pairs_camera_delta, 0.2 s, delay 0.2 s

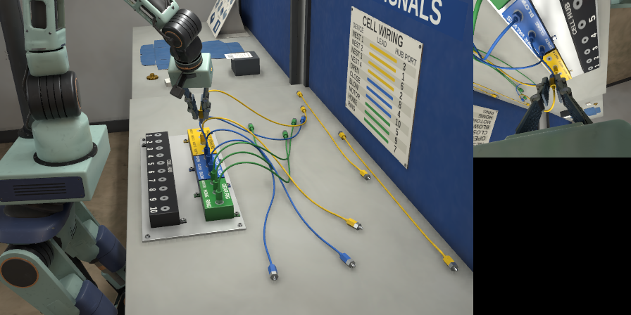R -94 -120 1388, 8 56 83, -99 0 10, 15. Base. Camera 687, -3 -89 -45

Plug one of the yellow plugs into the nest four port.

position x=-19 y=+36 z=+30 rotation rx=+1.5 ry=-0.2 rz=+0.7 grip=-15 | base forward=+0 left=+0 turn_left=+0.0
